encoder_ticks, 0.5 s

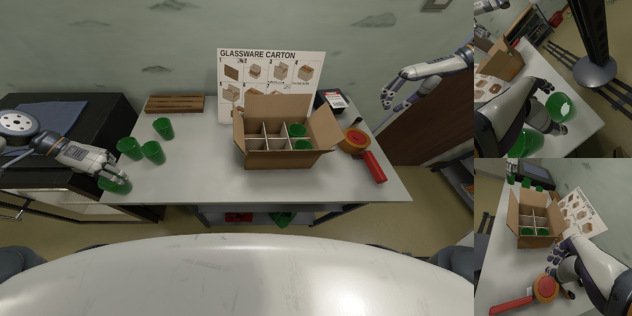R joints 64 67 -36 71 110 -104 -46, 498 -458 247, -21 12 -97, 51 86 0, 10, tips 15 34 124, 21 59 125, 4 59 125, -12 60 122, -28 62 109. L joints 64 94 -79 106 126 -77 -97, 343 417 86, 0 0 -100, 18 98 0, 84, tips 15 1 125, 24 -97 126, 6 -97 125, -10 -40 66, -22 -39 59. Torso joints 697. Base. Head 0 57. Camera 120 0 555, 54 0 -84, 0 -100 0
2772,2812,1643,2858,3294,868,1524,10,15,34,124,21,59,125,4,59,125,-12,60,122,-28,62,109,2781,3113,1149,3252,3477,1170,944,84,15,1,125,24,-97,126,6,-97,125,-10,-40,66,-22,-39,59,697,0,0,2048,2048,2700

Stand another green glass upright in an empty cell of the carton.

2771,2812,1643,2859,3294,868,1524,10,15,34,124,21,59,125,4,60,125,-12,60,122,-28,62,109,2775,3111,1144,3250,3475,1180,937,66,15,-8,125,24,-86,126,6,-84,125,-10,-40,67,-21,-39,58,697,0,0,2048,2049,2700
